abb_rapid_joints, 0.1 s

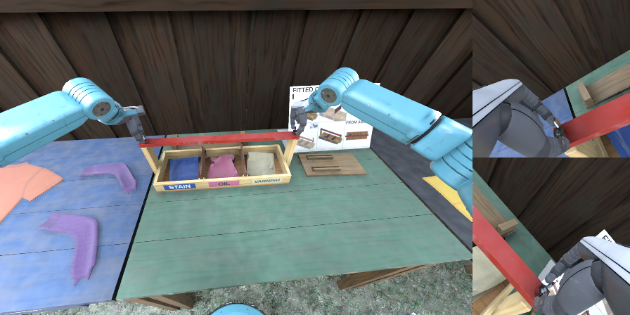R joints 83 44 -71 83 58 -67 32, 637 -271 1006, 1 -4 -100, 99 11 0, 13, tips 14 27 125, 15 66 126, 7 43 74. L joints 87 45 -77 84 54 -69 57, 641 281 1004, 2 -7 -100, -97 -24 0, 12, tips 17 -28 125, 15 -65 126, 6 -44 74. Torso joints 316. Base. Head -5 45. Camera 146 -7 1374, 70 -6 -71, -9 -100 0
T_ROB_R: MoveAbsJ [83.1,43.9,-70.8,82.6,57.9,-67.2,32.1], vmax, fine, tool0;
T_ROB_R: g_MoveTo 12.5;
T_ROB_R: Set_thumb [13.8,27.2,124.7];
T_ROB_R: Set_index [15.1,66.0,125.6];
T_ROB_R: Set_middle [6.6,43.5,74.3];
T_ROB_L: MoveAbsJ [86.5,44.7,-77.3,83.7,54.2,-69.0,57.3], vmax, fine, tool0;
T_ROB_L: g_MoveTo 11.7;
T_ROB_L: Set_thumb [16.6,-27.7,124.6];
T_ROB_L: Set_index [14.9,-65.4,125.5];
T_ROB_L: Set_middle [6.4,-43.5,74.2];
Set_torso [315.8];
Set_base [0.0,0.0,0.0];
Set_head [-5.1,45.2];

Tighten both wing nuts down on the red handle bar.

T_ROB_R: MoveAbsJ [80.7,42.5,-68.6,86.1,47.1,-76.5,66.9], vmax, fine, tool0;
T_ROB_R: g_MoveTo 11.5;
T_ROB_R: Set_thumb [15.2,28.1,124.6];
T_ROB_R: Set_index [15.0,65.5,125.5];
T_ROB_R: Set_middle [6.5,43.7,73.8];
T_ROB_L: MoveAbsJ [88.3,45.6,-79.1,79.7,66.2,-60.1,20.4], vmax, fine, tool0;
T_ROB_L: g_MoveTo 10.9;
T_ROB_L: Set_thumb [13.6,-28.6,124.6];
T_ROB_L: Set_index [14.8,-65.5,125.6];
Set_base [0.0,0.1,0.0];
